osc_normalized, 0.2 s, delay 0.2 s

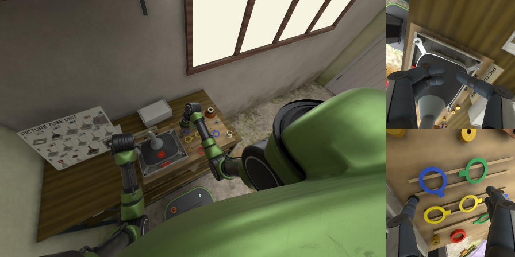R 523 -217 845, -1 -23 -97, -7 -97 23, 126, tips 0 -75 145, 12 73 147, -12 74 147. L 480 146 952, 0 0 -100, 94 33 0, 19, tips 0 18 130, 12 -18 131, -12 -17 130. Base. Camera 94 -30 1640, 47 -23 -85, -43 -90 0

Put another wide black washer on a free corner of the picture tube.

[0.060, 0.007, -0.003, 0.000, 0.000, 0.000, -1.00, 0.000, 0.000, 0.000, 0.000, 0.000, 0.000, 0.000, 0.000, 0.000, 0.000, 0.000, 0.000, 0.000, 0.000, 0.000, 0.70, 0.000, 0.000, 0.000, 0.000, 0.000, 0.000, 0.000, 0.000, 0.000, 0.000, 0.000, 0.000]
